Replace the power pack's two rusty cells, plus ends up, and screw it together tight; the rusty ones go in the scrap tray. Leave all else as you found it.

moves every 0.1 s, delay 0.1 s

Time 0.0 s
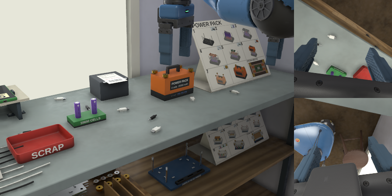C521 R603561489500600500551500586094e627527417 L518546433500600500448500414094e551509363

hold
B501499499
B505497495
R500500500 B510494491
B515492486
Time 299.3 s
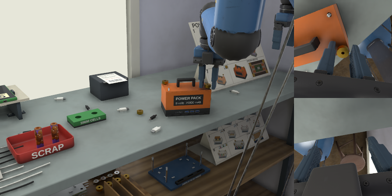C521 R635561546500600500579500561094e631527470 L550582484500600500596499472030e546527405

L500499500
hold
L500500500500500500483
L500500500
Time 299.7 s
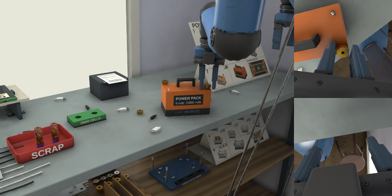C521 R635561546500600500579500561094e631527470 L550582484500600500596499473030e546527405

hold
hold
hold
hold
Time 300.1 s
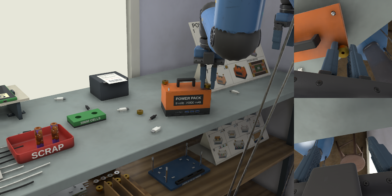C521 R635561546500600500579500561094e631527470 L550582484501600500596499473021e546527405

L500500500500513500500
L500500500500537500500
L500500500500553500500
L500500500500558500500
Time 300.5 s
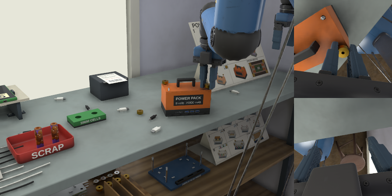C521 R635561546500600500579500561094e631527470 L550582484500600499573500431021e546527405

L500500500500558500500
L500500500500558500500
L500500500500558499500
L500500500500558499500
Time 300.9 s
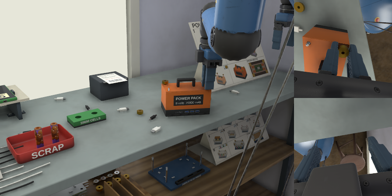C521 R635561546500600500579500561094e631527470 L550582484500600500491500400021e546527405

L500500500500558500500
L500500500500559500500
L500500500500559499500
L500500500500558500500
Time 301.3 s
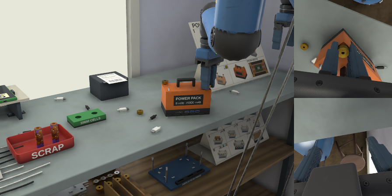C521 R635561546500600500579500561094e631527470 L550582484500600500417500445021e546527405

L500500500500558500500
L500500500500558500500
L500499500500558500500
L500499500500558500500
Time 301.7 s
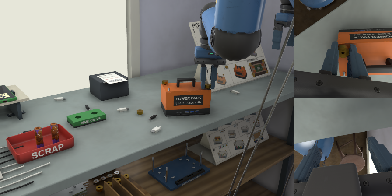C521 R635561546500600500579500561094e631527470 L550582484500600500405500531021e546527404

L500499500500558499500
L500499500500558499500
L500500500500558500500
L501499500500558500500
